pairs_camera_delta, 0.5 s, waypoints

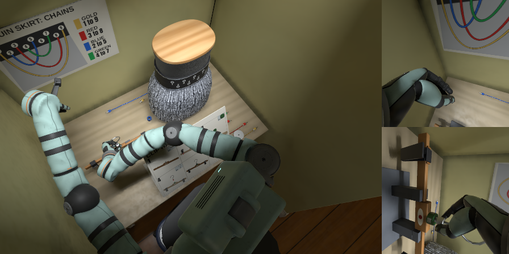R -328 80 1081, 34 -20 92, -82 -55 18, 4, tips 13 28 104, 13 52 105, 6 37 55. L -449 -67 861, 30 2 95, 95 0 -30, 2, tips 13 -32 105, 18 -46 105, 4 -47 105. Base. Camera 1890, 9 -41 -91

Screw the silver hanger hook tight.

R: position x=+0 y=+0 z=+0 grip=+13 thumb thumb_x=+0 thumb_y=-8 thumb_z=+0 index index_x=+0 index_y=+7 index_z=+0 middle middle_x=+0 middle_y=+1 middle_z=+4 | L: position x=+0 y=+0 z=+0 grip=+1 thumb thumb_x=+0 thumb_y=+0 thumb_z=+0 index index_x=+0 index_y=+0 index_z=+0 middle middle_x=+0 middle_y=+0 middle_z=+0 | base forward=+0 left=+0 turn_left=+0.0
